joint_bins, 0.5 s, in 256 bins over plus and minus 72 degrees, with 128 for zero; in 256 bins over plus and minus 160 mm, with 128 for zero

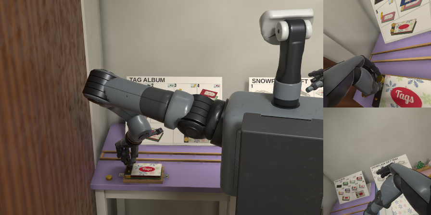R joints 17 45 8 127 -111 69 -113, 489 -92 1214, 12 85 -50, 99 -15 -1, 96, tips 17 -13 122, 29 106 123, 6 107 125, -18 107 121. L joints 33 101 -70 100 -132 42 -87, 432 544 850, -1 0 -100, -62 -78 1, 12, tips 15 -34 122, 25 -68 125, 6 -58 122, -14 -42 57. Torso joints 702. Base. Camera -1015 40 1787, 88 23 -42, 24 -97 -1

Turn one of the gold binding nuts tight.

128 128 128 128 128 128 128 255 128 128 128 128 128 128 128 128 128 128 128 128 126 132 126 127 130 107 109 0 128 132 130 128 125 129 128 126 130 128 128 128 128 128 128 128
